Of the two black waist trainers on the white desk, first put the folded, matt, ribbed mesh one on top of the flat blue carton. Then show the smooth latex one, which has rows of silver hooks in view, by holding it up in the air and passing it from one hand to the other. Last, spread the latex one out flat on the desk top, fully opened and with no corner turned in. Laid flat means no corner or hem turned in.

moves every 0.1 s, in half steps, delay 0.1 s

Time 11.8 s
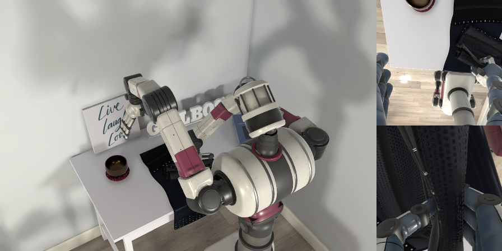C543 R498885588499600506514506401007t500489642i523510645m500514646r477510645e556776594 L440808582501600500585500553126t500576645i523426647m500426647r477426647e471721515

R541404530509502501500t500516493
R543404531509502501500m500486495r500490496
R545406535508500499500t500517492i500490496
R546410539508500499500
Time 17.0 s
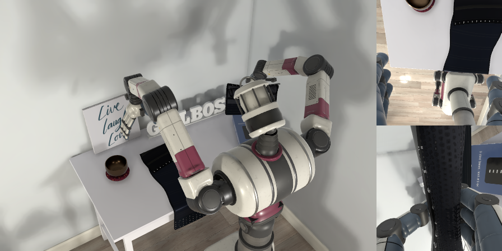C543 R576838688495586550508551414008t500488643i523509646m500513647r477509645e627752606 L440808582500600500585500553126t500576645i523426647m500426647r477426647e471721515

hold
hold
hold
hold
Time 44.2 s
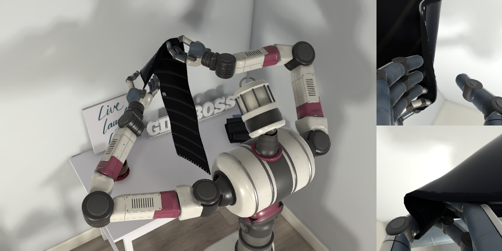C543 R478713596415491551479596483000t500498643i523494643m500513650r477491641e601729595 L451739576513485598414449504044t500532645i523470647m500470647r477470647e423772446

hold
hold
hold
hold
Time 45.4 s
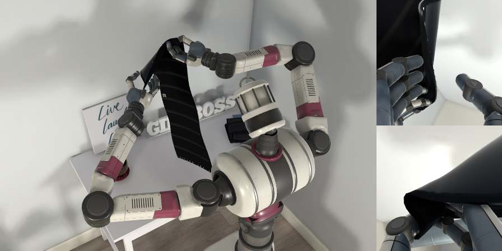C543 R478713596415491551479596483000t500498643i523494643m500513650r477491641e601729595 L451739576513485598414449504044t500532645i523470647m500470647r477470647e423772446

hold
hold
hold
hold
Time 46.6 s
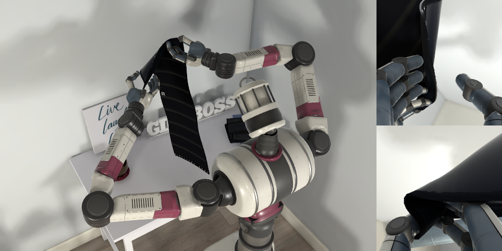C543 R478713596415491551479596483000t500498643i523494643m500513650r477491641e601729595 L451739576514486598414449505044t500532645i523470647m500470647r477470647e423772446

L507476508473510497500
L510476509469510496500
L512476509466514495500
L512476509468516495500
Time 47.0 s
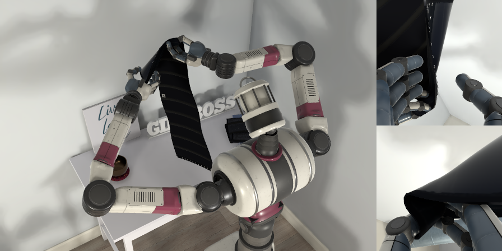C543 R478713596415490551479596483000t500498644i523494643m500513650r477491641e601729595 L453735578521506598414454522045t500532645i523470647m500470647r477470647e425760447

L512476509469514496500
L512478510469514496500
L513480512468514495500
L512484515468512495500
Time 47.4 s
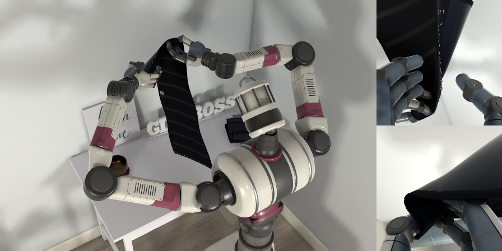C543 R478713596415490551479596483000t500498644i523494643m500513650r477491641e601729595 L456730580533527591416464541045t500532645i523470647m500470647r477470647e426753456

L515492522476510498500
L521500535487506500500
L524510542
L523518547
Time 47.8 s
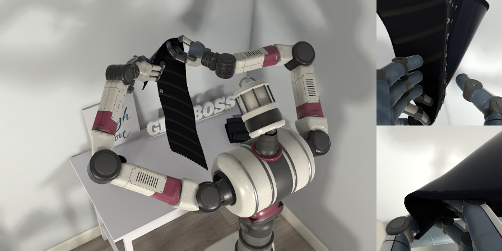C543 R478713596415491551479596483000t500498644i523494643m500513650r477491641e601729595 L460729586539539583418472551045t500532645i523470647m500470647r477470647e428746467

L521522548
L521522548
L517516534
L507508514
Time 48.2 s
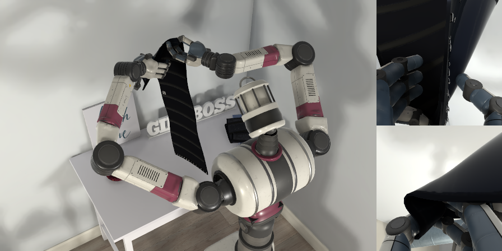C543 R478713596415491551479596483000t500498644i523494643m500513650r477491641e601729595 L464734596539539583418473551045t500532645i523470647m500470647r477470647e429744475

hold
hold
hold
hold
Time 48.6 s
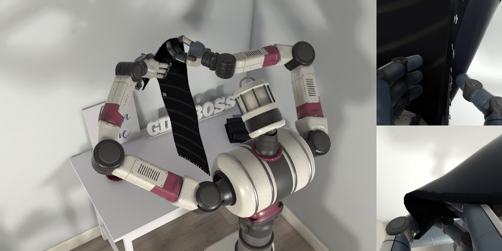C543 R478713596415491551479596483000t500498644i523494643m500513650r477491641e601729595 L464735597539539584418472551045t500532645i523470647m500470647r477470647e430744476

hold
hold
hold
hold
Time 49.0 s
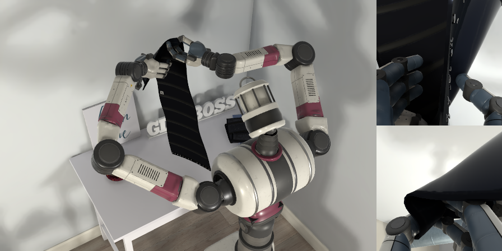C543 R478713596415491551479596483000t500498644i523494643m500513650r477491641e601729595 L464735597538539584418472550045t500532645i523470647m500470647r477470647e430744476

hold
hold
hold
hold
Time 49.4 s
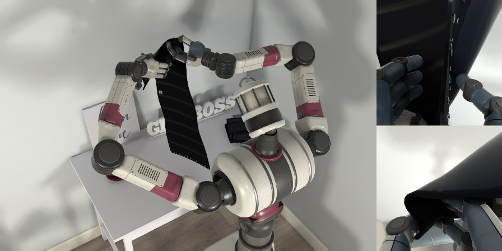C543 R478713596415491551479596483000t500498644i523494643m500513650r477491641e601729595 L464735597538539584418472550045t500532645i523470647m500470647r477470647e430744476

hold
hold
hold
hold
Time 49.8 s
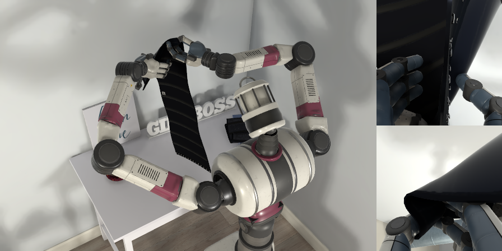C543 R478713596415491551479596483000t500498644i523494643m500513650r477491641e601729595 L464735597538539584418472550045t500532645i523470647m500470647r477470647e430744476

hold
hold
hold
hold
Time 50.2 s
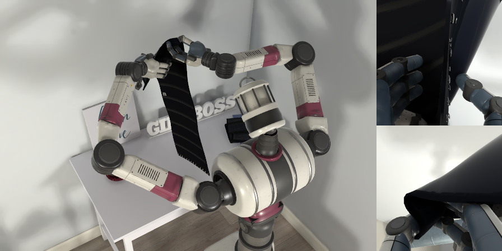C543 R478713596415491551479596483000t500498644i523494643m500513650r477491641e601729595 L464735597538539584418472550045t500532645i523470647m500470647r477470647e430744476

hold
hold
hold
hold
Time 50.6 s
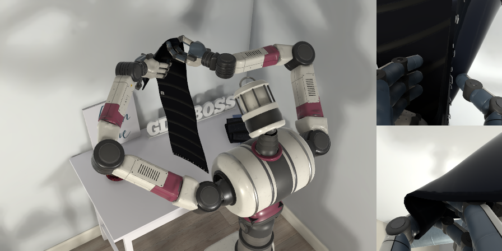C543 R478713596415491551479596483000t500498644i523494643m500513650r477491641e601729595 L464735597538539584418472551045t500532645i523470647m500470647r477470647e430744476

hold
hold
hold
hold
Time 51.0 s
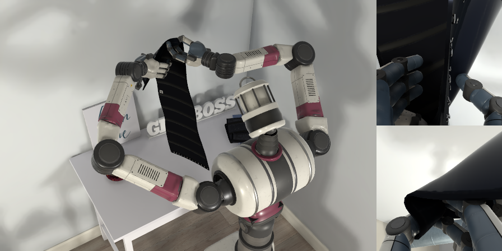C543 R478713596415491551479596483000t500498644i523494643m500513650r477491641e601729595 L464735597538539584418472551045t500532645i523470647m500470647r477470647e430744476

hold
hold
hold
hold
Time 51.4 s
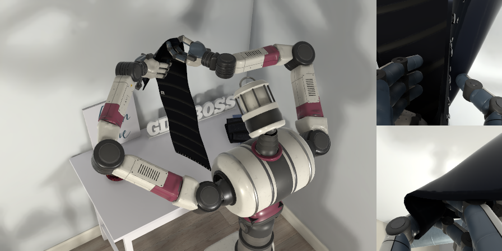C543 R478713596415491551479596483000t500498644i523494643m500513650r477491641e601729595 L464735597538539584418472551045t500532645i523470647m500470647r477470647e430744476

hold
hold
hold
hold
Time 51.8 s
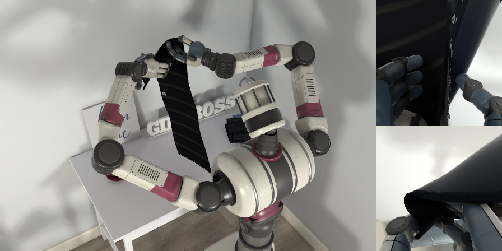C543 R478713596415491551479596483000t500498644i523494643m500513650r477491641e601729595 L464735597538539584418472551045t500532645i523470647m500470647r477470647e430744476

hold
hold
hold
hold
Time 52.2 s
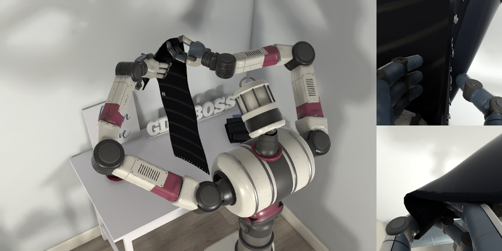C543 R478713596415491551479596483000t500498644i523494643m500513650r477491641e601729595 L464735597538539584418472550045t500532645i523470647m500470647r477470647e430744476

hold
Lt500496500i500505500m500505500r500505500
hold
Lt500496500i500505500m500505500r500505500
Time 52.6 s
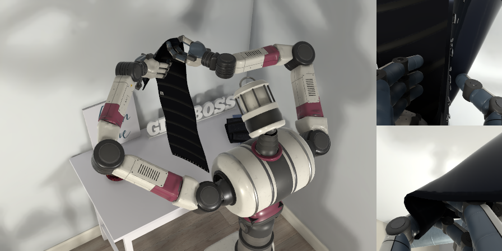C543 R478713596415491551479596483000t500498644i523494643m500513650r477491641e601729595 L464735597538539584418472550041t500531645i523472647m500472647r477472647e430744476

Lt500496500i500505500m500505500r500505500
Lt500496500i500505500m500505500r500505500
Lt500496500i500505500m500505500r500505500
Lt500496500i500505500m500505500r500505500
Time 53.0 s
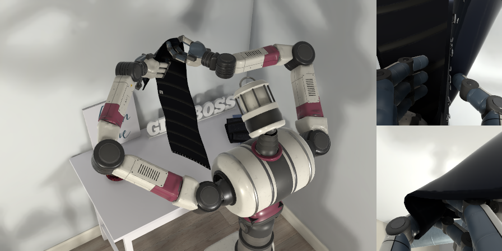C543 R478713596415491551479596483000t500498644i523494643m500513650r477491641e601729595 L464735597538539584418472551031t500526645i523478646m500478646r477478646e430744476

Lt500496500i500505500m500505500r500505500
Lt500496500i500505500m500505500r500505500
Lt500496500i500505500m500505500r500505500
Lt500496500i500505500m500505500r500505500
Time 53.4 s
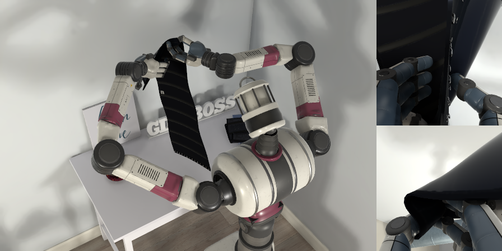C543 R478713596415491551479596483000t500498644i523494643m500513650r477491641e601729595 L464735597538539584418472550021t500522645i523483647m500483647r477483647e430744476

Lt500496500i500505500m500505500r500505500
Lt500496500i500505500m500505500r500505500
Lt500496500i500505500m500505500r500505500
Lt500496500i500505500m500505500r500505500
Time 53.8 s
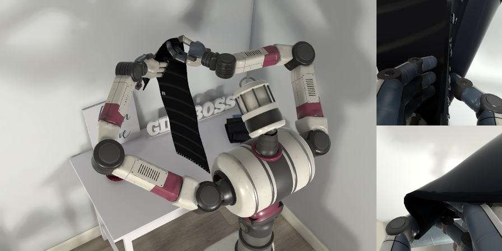C543 R478713596415491551479596483000t500498644i523494643m500513650r477491641e601729595 L464735597538539584418472551012t500518645i523489647m500489647r477489647e430744476

Lt500496500i500505500m500505500r500505500
Lt500496500i500505500m500505500r500505500
Lt500496500i500505500m500505500r500505500
Lt500496500i500505500m500505500r500505500
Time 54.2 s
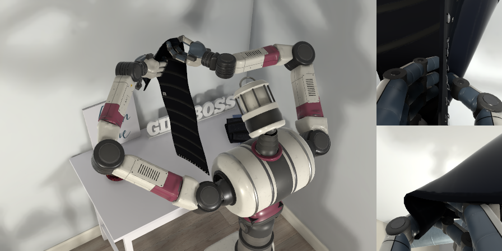C543 R478713596415491551479596483000t500498644i523494643m500513650r477491641e601729595 L464735597538539584418472550002t500514645i523494647m500494647r477494647e430744476

Lt500495500i500505500m500506500r500505500
hold
Lt500498499i500501499m500503498r500501499
Lt500489495i500506497m500508496r500506497
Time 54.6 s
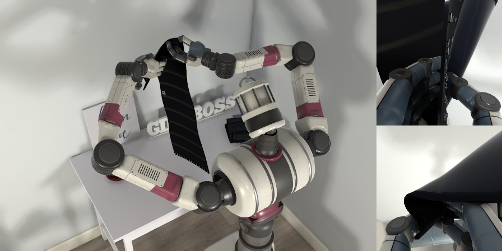C543 R478713596415491551479596483000t500498644i523494643m500513650r477491641e601729595 L464735597538539584418472550001t500514646i523498647m500496649r477498647e430744476

Lt500480490i500510495m500513494r500510495
Lt500474486i500513494m500517492r500513494
hold
hold
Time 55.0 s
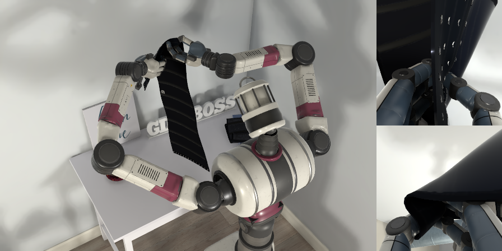C543 R478714596415491551479596483000t500498643i523494643m500513650r477491641e601729595 L465734597539539584418472551000t500512645i523505644m500495648r477503645e430744476

L500500500
hold
hold
hold
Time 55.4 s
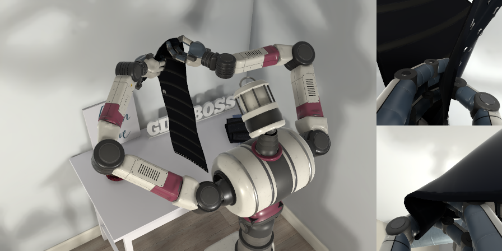C543 R478714596414491551479596483000t500498643i523494643m500513650r477491641e601729595 L465734597539539584418472551000t500511645i523507643m500494648r477504645e430744476

hold
hold
hold
hold
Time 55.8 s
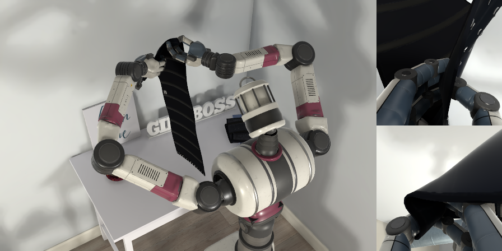C543 R478714596415491551479596483000t500498643i523494643m500513650r477491641e601729595 L465734597539539584418472551000t500511645i523507643m500494648r477504645e430744476

hold
hold
hold
hold
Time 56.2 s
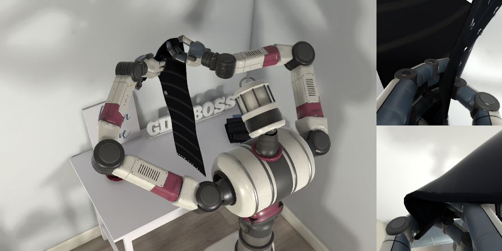C543 R478714596415491551479596483000t500498643i523494643m500513650r477491641e601729595 L465734597539539584418472551000t500511645i523507643m500494648r477504645e430744476

hold
hold
hold
hold
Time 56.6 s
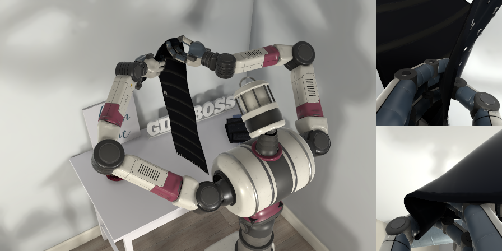C543 R478714596415491551479596483000t500498643i523494643m500513650r477491641e601729595 L465734597539539584418472551000t500511645i523507643m500494648r477504645e430744476

hold
hold
hold
hold
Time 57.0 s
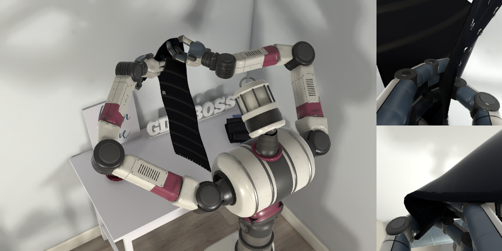C543 R478714596415491551479596483000t500498643i523494643m500513650r477491641e601729595 L465734597539539584418472551000t500511645i523507643m500494648r477504645e430744476

hold
hold
hold
hold
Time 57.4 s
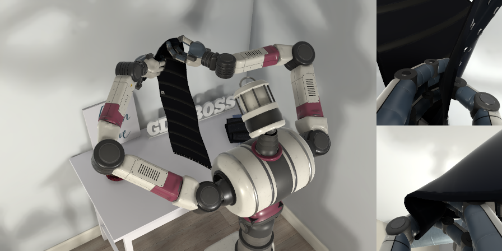C543 R478714596415491551479596483000t500498643i523494643m500513650r477491641e601729595 L465734597539539584418472551000t500511645i523507643m500494648r477504645e430744476

hold
hold
hold
hold
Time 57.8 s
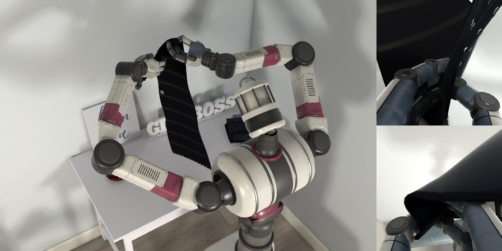C543 R478714596415491551479596483000t500498643i523494643m500513650r477491641e601729595 L465734597538539584418472551000t500511645i523507643m500494648r477504645e430744476

hold
hold
hold
hold
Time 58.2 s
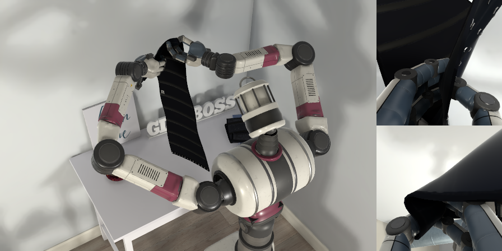C543 R478714596415491551479596483000t500498643i523494643m500513650r477491641e601729595 L465734597539539584418472551000t500511645i523507643m500494648r477504645e430744476

hold
hold
hold
hold
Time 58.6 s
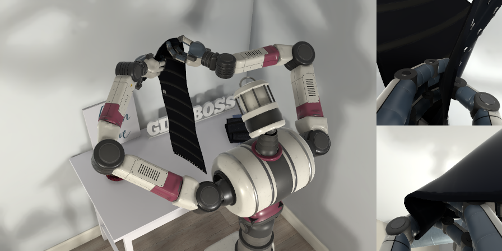C543 R478714596415491551479596483000t500498643i523494643m500513650r477491641e601729595 L465734597539539584418472551000t500511645i523507643m500494648r477504645e430744476

hold
hold
hold
hold
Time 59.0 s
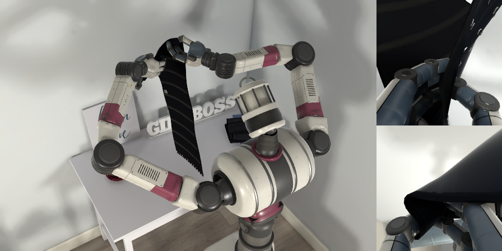C543 R478714596415491551479596483000t500498643i523494643m500513650r477491641e601729595 L465734597539539584418472551000t500511645i523507643m500494648r477504645e430744476

hold
hold
hold
hold
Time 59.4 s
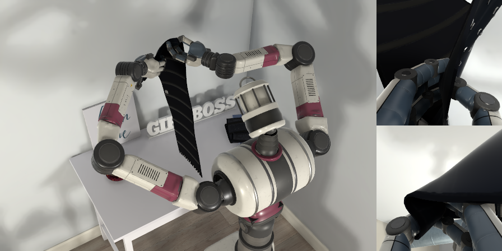C543 R478714596415491551479596483000t500498643i523494643m500513650r477491641e601729595 L465734597539539584418472551000t500511645i523507643m500494648r477504645e430744476

hold
hold
hold
hold
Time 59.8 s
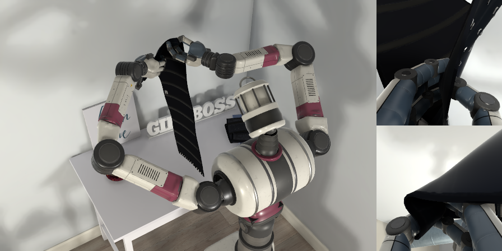C543 R478714596415491551479596483000t500498643i523494643m500513650r477491641e601729595 L465734597539539584418472551000t500511645i523507643m500494648r477504645e430744476

hold
hold
hold
hold
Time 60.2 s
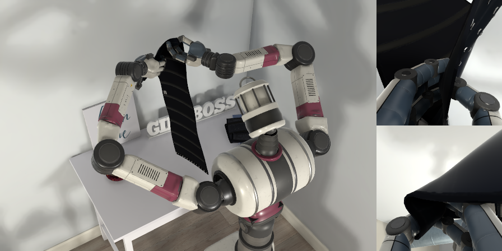C543 R478714596415491551479596483000t500498643i523494643m500513650r477491641e601729595 L465734597539539584418472551000t500511645i523507643m500494648r477504645e430744476

hold
hold
hold
hold
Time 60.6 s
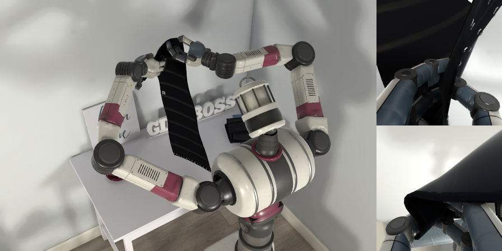C543 R478714596415491551479596483000t500498643i523494643m500513650r477491641e601729595 L465734597539539584418472551000t500511645i523507643m500494648r477504645e430744476

hold
hold
hold
hold
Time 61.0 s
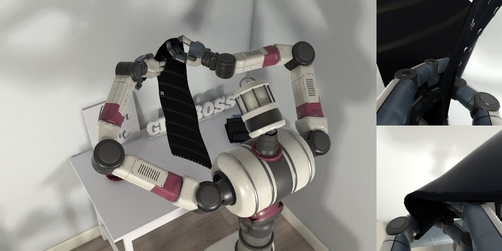C543 R478714596415491551479596483000t500498643i523494643m500513650r477491641e601729595 L465734597539539584418472551000t500511645i523507643m500494648r477504645e430744476

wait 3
Rt500514491i500501500m500481492r500504502
Rt500497498i500514503m500495496r500517505
Rt500481501i500521503m500508497r500526505
Rt500478502i500526503m500510497r500530505
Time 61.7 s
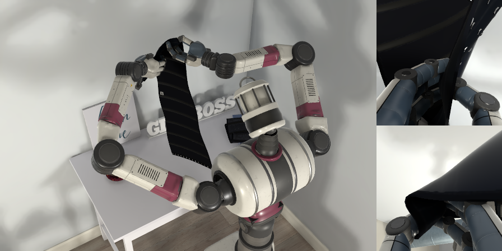C543 R478713596415491551479596483000t500497643i523497644m500514650r477495642e601729595 L465734597538539584418472551000t500511645i523507643m500494648r477504645e430744476

Rt500476501i500523501m500511497r500525502
R500502500t500485501i500518500m500507499r500513501
Rt500494500i500512500m500502500r500504500
Rt500500501
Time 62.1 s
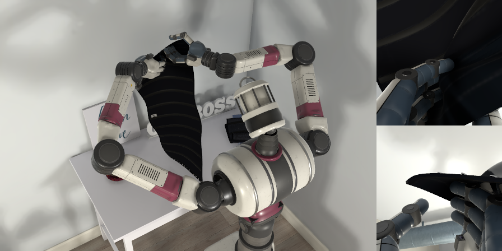C543 R478713596415490551479596483032t500474645i523525646m500524646r477525647e601729595 L464735597538539583418472551000t500511645i523509642m500494648r477505645e430744476

R522504485t500502500i500499500r500499500
R554508466i500495500
R578510457i500493500 L507494502506502500500
R584514461499500498500t500498500i500497500m500502500r500502500 L514492503511508502500
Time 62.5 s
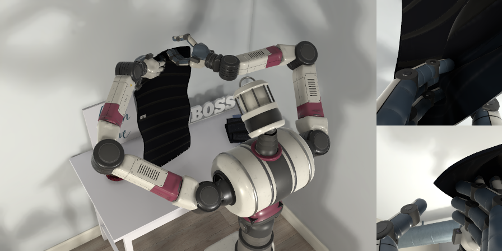C543 R483714593414490551479596483032t500474645i523529646m500524646r477524647e605728595 L464735597538539583418472551000t500511645i523509642m500494648r477505645e430744477

R585524476497498492500 L515492507515510505500
R588534491493498488500 L514492510515512505500i500502499
R594544508489496483500t500496500i500504500m500504500r500504500 L516492509517512505500
R595550521491496480500t500498500i500502500m500502500r500501500 L515490507517512505500
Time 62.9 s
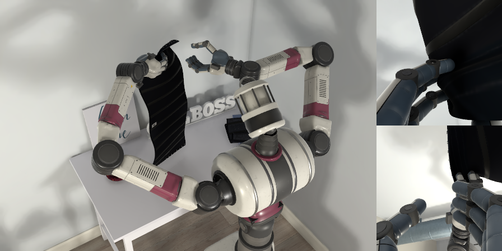C543 R499718587414493550482597482035t500473645i523526646m500525646r477526647e622730595 L467734598542534584422466553000t500509645i523510642m500493649r477510641e429747478

R591554529491496480500t500494500i500506500m500506500r500505500 L518488508519512506500
R589556529488496479500t500498500i500501500m500502500r500501500 L521488511522516507500
R589556529488496479500t500493500i500506500m500507500r500507500 L526486514525520510500
R589554529490496478500t500498500i500501500m500501500r500502500 L530486517529522511500
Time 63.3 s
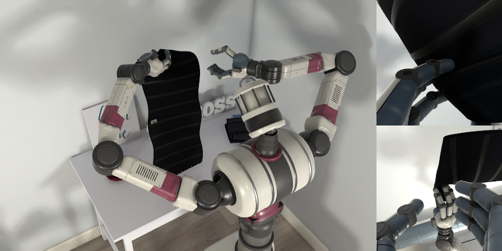C543 R521731592413511547498597474043t500469645i523530646m500530647r477529647e645740594 L471731600550524583430454555000t500507644i523510642m500491649r477511641e428751481

R590554531491496480500t500493500i500507500m500507500r500508500 L532484518531522510500m500522490
R587554530489494481500t500498500i500502500m500501500r500501500 L530484519531522510500
R587554530488494479500t500492500i500508500m500508500r500508500 L530484519529524511500
R587554530490496478500t500498500i500501500m500501500r500501500 L530486519529524511500
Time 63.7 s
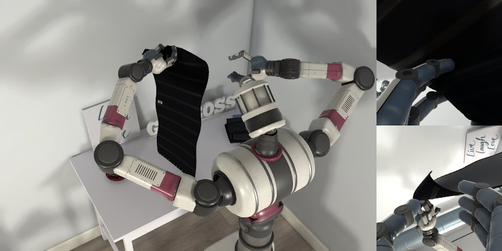C543 R541743599414526543512594467053t500464645i523534646m500534647r477535647e664755588 L478728604562512578444437554000t500507643i523509642m500491650r477511641e428758490

R588554532490496478500t500492500i500508500m500508500r500508500 L530484519531522510500
R589554529490496478500t500498500i500501500m500501500r500501500 L532484518531522510500t500481489
R589554529491496480500t500491500i500509500m500509500r500508500 L529486515527520509500
R588554532491496480500t500498500i500501500m500502500r500501500 L521488511520516508500
